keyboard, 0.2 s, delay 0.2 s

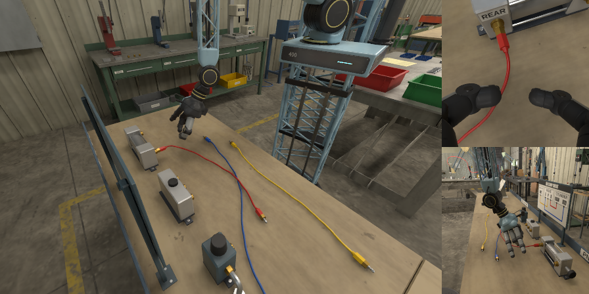R -183 491 751, -47 85 -22, -28 8 95, 32, tips 0 -29 158, 30 122 160, 0 27 159, -30 124 157. Base. Camera 1439, 0 60 80, 100 1 0

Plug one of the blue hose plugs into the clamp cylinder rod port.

> d18 f2 w10 k3 e7 l1 index 0 -1 1
